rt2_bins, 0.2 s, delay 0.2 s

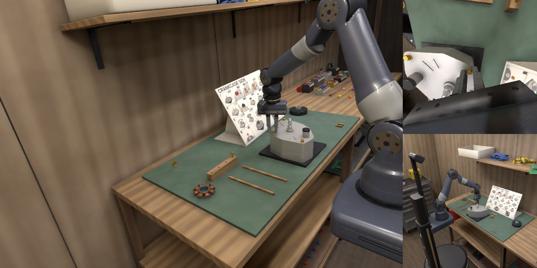R 496 -136 126, 0 0 -100, 93 37 0, 16. Base. Camera -8 766 581, 66 -64 -40, -73 -67 -13

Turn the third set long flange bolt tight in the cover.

0 128 129 129 128 128 37 255 128 128 128
